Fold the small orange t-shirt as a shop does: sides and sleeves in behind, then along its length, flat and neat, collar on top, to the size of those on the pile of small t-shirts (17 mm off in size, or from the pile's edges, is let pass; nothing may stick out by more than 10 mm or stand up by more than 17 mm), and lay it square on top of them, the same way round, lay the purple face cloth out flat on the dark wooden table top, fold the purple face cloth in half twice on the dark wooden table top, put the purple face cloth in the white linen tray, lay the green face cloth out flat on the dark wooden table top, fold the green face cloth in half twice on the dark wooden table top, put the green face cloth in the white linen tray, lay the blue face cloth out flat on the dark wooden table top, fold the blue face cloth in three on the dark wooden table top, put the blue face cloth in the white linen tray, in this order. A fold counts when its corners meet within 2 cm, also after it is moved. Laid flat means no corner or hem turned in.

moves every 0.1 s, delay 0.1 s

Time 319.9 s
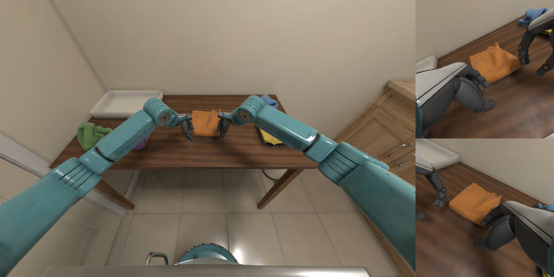C548 R515614360466593487501514599033t515523625i521571625m504571625e584572291 L482614358534593487499486401033t515477624i521429625m504429625e416580287 E500549

R500500510504500499500t500507500i500489500m500489500 L501500512504500501500t500489500i500510500m500511500
R501501516506500499500t500507500i500492500m500494500 L502501519506500501500i500511500
R501502520508500499500t500506500i500494500m500495500 L503502524508500501500t501492498i500504499m500502499
R501504522509500499500t501505498i500497499m500498499 L503504525509500501500t500501500i500501500m500501500
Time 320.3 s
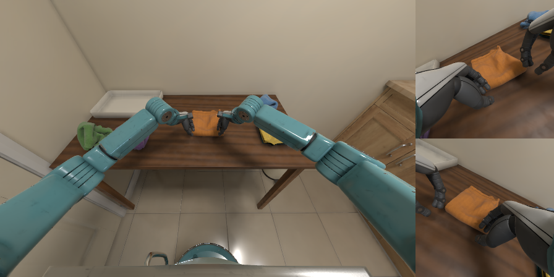C548 R516615366467594494501506600015t515532625i521561626m504562626e582572291 L483615365533594494499494400013t515466624i521439625m504438625e419580289 E500549

R500505521509500499500t501514495i499490497m500493498 L503505524509500501500t500499500i500501500m500501500
R500506520509500499500t500501500i500499500m500499500 L503506523509500501500t501486495i499511497m500506498
R500507520509500498500i500502501 L503507522509500501500t500500501i500500501m500501500
R499509519508500498500 L503508521508500502500t500497499i500502500m500501500
